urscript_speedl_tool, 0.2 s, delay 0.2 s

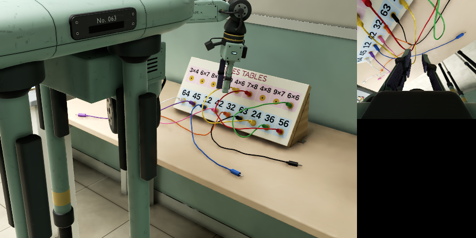R 163 427 1254, -9 100 1, 9 1 -100, 26. Base. Camera 636, 1 40 92, 100 -3 0

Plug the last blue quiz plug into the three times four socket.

speedl(in_tool([0.085, 0.262, -0.001, -0.03, 0.23, 0.75]), a=5)
rq_move(200)
set_base([0.000, 0.000, 0.00])
